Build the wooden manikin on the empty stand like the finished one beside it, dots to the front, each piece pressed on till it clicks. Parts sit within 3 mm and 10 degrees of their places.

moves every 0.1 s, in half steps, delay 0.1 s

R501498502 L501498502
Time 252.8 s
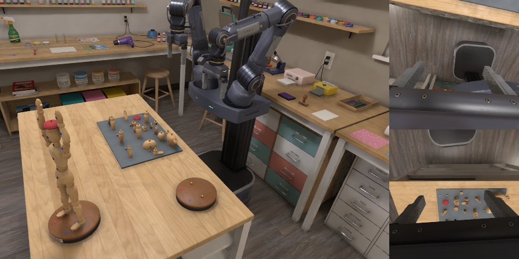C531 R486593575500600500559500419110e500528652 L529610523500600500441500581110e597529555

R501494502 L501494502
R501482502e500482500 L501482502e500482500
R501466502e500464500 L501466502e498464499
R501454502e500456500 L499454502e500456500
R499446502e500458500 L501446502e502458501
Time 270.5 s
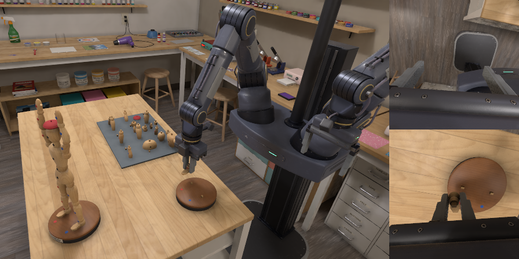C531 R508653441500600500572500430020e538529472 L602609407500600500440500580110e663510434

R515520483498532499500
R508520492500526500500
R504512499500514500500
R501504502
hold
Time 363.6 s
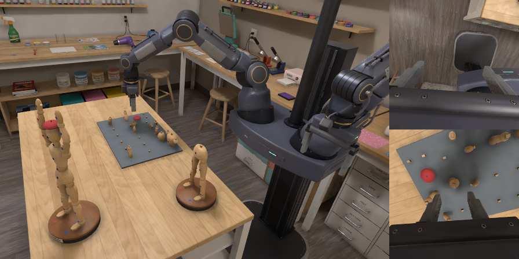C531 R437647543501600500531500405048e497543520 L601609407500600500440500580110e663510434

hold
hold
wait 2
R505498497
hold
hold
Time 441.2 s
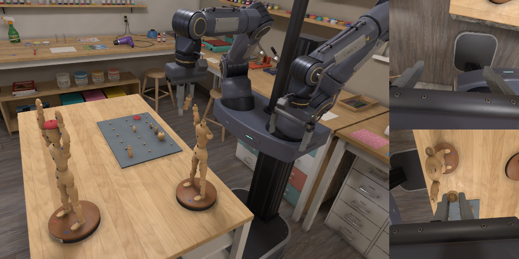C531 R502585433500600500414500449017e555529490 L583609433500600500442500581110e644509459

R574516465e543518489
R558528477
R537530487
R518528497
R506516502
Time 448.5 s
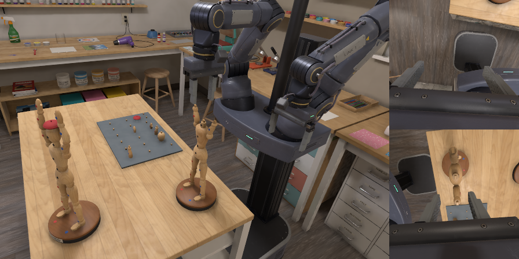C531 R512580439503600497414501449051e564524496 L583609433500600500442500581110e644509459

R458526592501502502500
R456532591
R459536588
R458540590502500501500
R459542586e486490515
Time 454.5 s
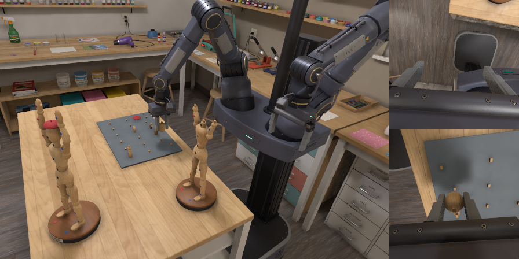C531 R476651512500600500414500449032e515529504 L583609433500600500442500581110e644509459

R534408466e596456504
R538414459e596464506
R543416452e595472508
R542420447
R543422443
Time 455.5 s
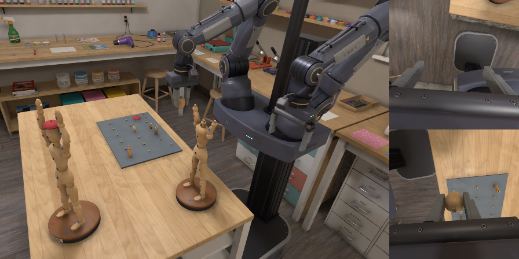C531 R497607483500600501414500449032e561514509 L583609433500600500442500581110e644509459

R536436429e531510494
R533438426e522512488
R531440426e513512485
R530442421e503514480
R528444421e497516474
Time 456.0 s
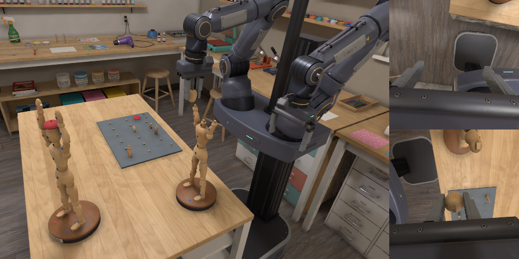C531 R507590462500600501414500449032e569517507 L583609433500600500442500581110e644509459

R525446418e488520468
R524448415e480524461
R518456412e471530456
R515470417e465534453
R507506444e479528465
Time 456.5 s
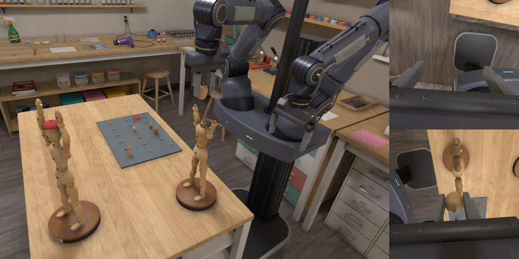C531 R513576438500600501414500449032e565523498 L583609433500600500442500581110e644510459

R504538472e496520478
R502542492e507512490
R501528502498500499500e508506494
R499514504
hold
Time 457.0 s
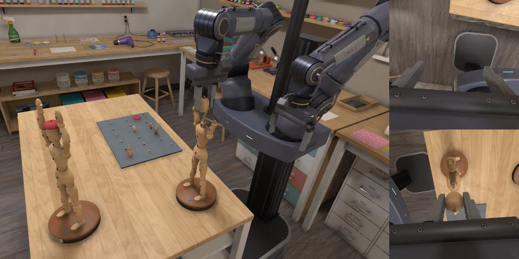C531 R514584432501600500414501449032e564528492 L583609433500600500442500581110e644510459

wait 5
R501498504
hold
hold
R504502499
R507508496
R508514494498500501500
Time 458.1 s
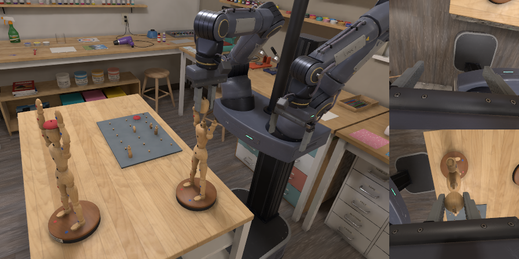C531 R515585431501600500414501449032e564528492 L583609433500600500442500581110e644509459

R505514495
R504512499
R501512502
R501510504
R501508502
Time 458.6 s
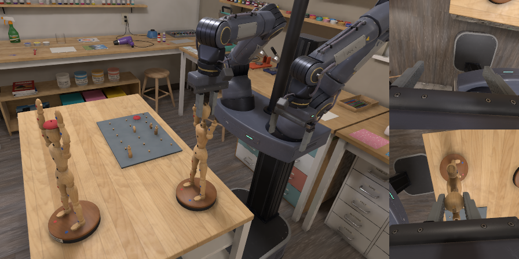C531 R516589430500600499414500449032e565529491 L583609433500600500442500581110e644509459

R501506502
R499508504
R499510504
R501510502
R501506502
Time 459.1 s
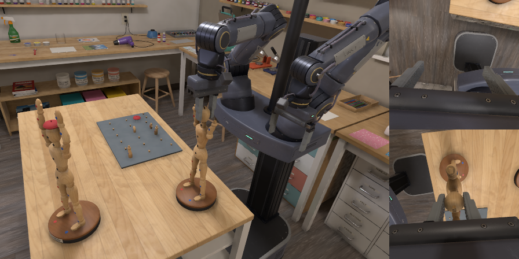C531 R515591430500600499414500449032e566530491 L583609433500600500442500581110e644509459

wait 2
R501506502
R501512502
R501518502
R501520502
R501520502
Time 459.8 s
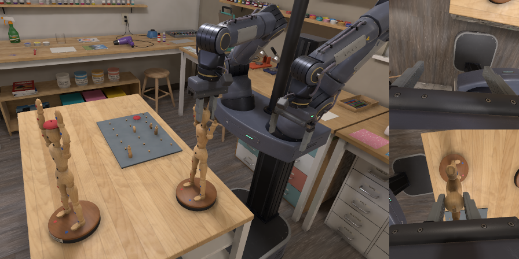C531 R516592430500600499414499449032e566530491 L583609433500600500442500581110e644509459

hold
R499520504
hold
R499516504
R499506504
R499496502
R499492502
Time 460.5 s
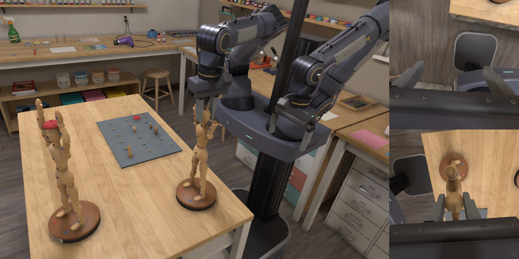C531 R516592430500600499414499449032e566530491 L583609433500600500442500581110e644509459

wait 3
R501494504500500500516
hold
hold
R501494502
hold
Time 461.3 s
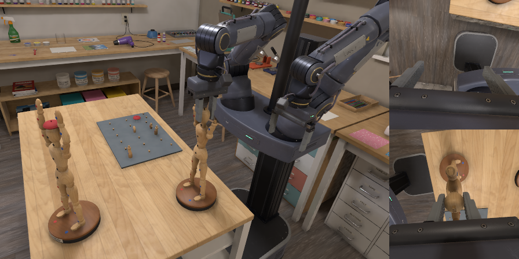C531 R516592430500600499414500449032e566530491 L583609433500600500442500581110e645509459

hold
hold
hold
hold
hold
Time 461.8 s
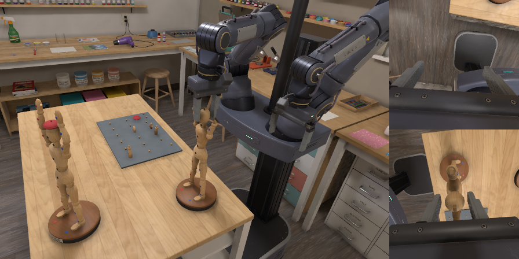C531 R516591430500600499414500449048e566530491 L583609433500600500442500581110e644509459

hold
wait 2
R501486504500500500508
R498474506
R494460515500504500500
R486456529500508500500
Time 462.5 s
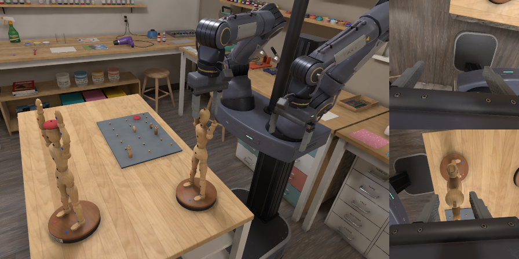C531 R515588430500600500414500449056e565529491 L583609433500600500442500581110e644509459

R470474556498516499500e504478522
R452494582500524500500e509476527
R446510595500528500500e505476528
R446518597500530500500e501480525
R446522595500532500500
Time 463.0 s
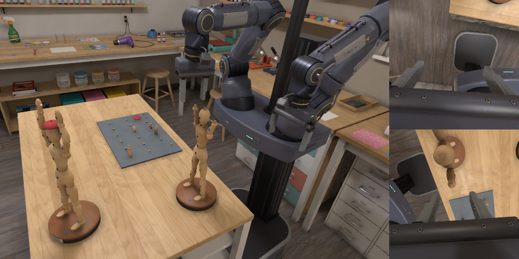C531 R504585449500600499406500467056e565523498 L583609433500600500442500581110e644509459

R448522591502532501500
R445526595502534501500
R447528593499534502500
R448528591499534502500
R448528591502536501500e472500494
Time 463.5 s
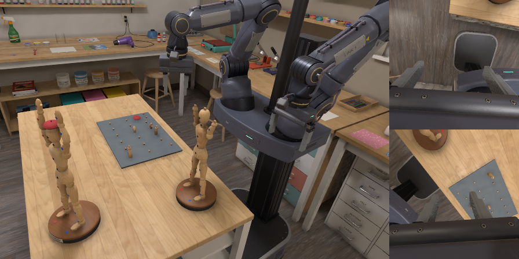C531 R490592474500600499400500498056e562519502 L583609433500600500442500581110e644509459

R448532591502536501500e465504490
R447534593500536500500e458504493
R448532591500536500500
R448534591500538500500
R451534588500536500500
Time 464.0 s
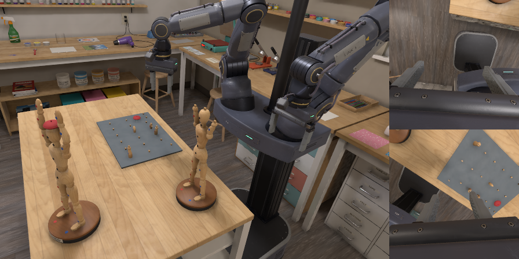C531 R475601498500600499405500533056e551519501 L583609433500600500442500581110e644509459

R449536592502538501500
R450538590502536501500
R450540590500536500500
R449542587499536502500
R449544587501536502500
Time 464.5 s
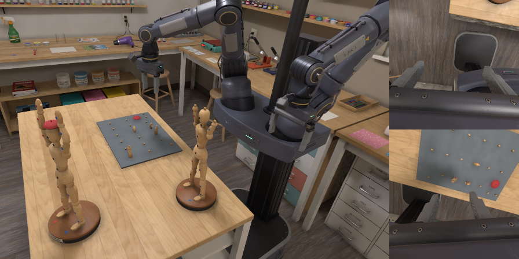C531 R461612522501600500422501563056e532522502 L583609433500600500442500581110e644509459

R451546586502536501500e416534510
R454546583500534500500e417538516
R454550583499532502500e416540524
R454556583499532502500e417544531
R456562577500530500500e418550533
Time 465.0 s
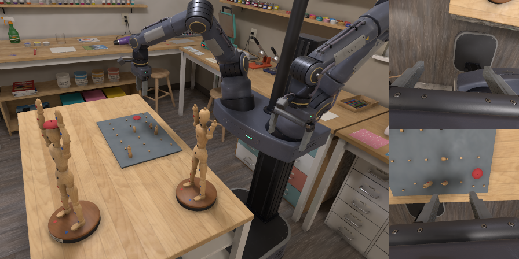C531 R447626545500600500447500585056e508531506 L583609433500600500442500581110e644509459

R460564570500528500500e426554533
R470566556499526502500e439554526
R479562540499520502500e453548520
R490548522502514501500
R497536510502510501500
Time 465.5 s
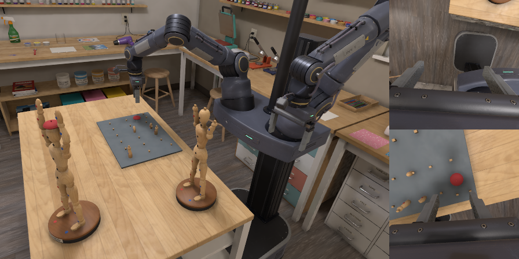C531 R438644560501600500468501595056e489546515 L583609433500600500442500581110e645510459

R499518502
hold
hold
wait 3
R502498499
hold
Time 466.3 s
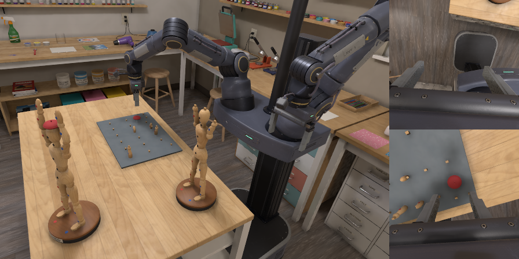C531 R438647561500600500471500596056e487549515 L583609433500600500442500581110e644509459

hold
hold
R501508502
R501516502
R501530502
R499544502
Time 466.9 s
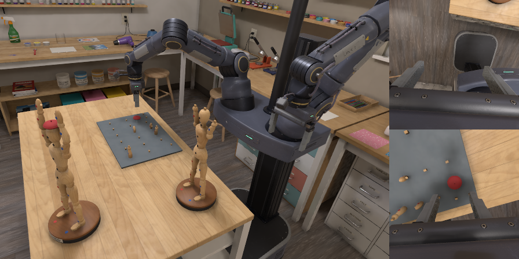C531 R438649561500600500471500596056e487550515 L583609433500600500442500581110e644509459

R499556502
R499564502
R501560502499500502500
R502548501
R502532501e489526501
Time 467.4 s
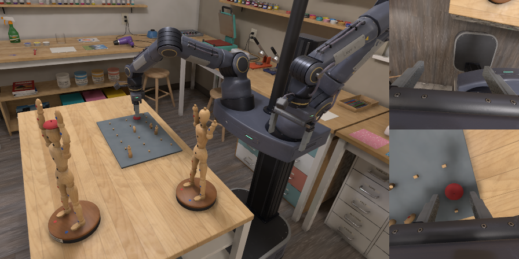C531 R437664561500600500471500596056e481559517 L583609433500600500442500581110e645509459

R502522501
R502510501
hold
hold
R502498501500500500460
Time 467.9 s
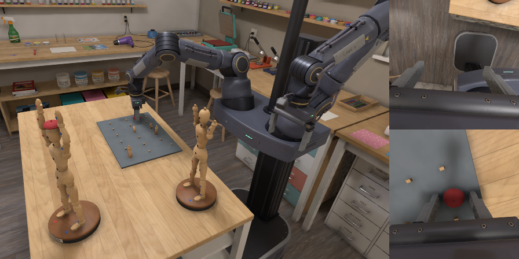C531 R437670561500600500471500596056e480562517 L583609433500600500442500581110e644509459

R502498501500500500460
R502498501500500500460
hold
R502498501498500499460
R500498500498500499462
R500498500500500500500
hold
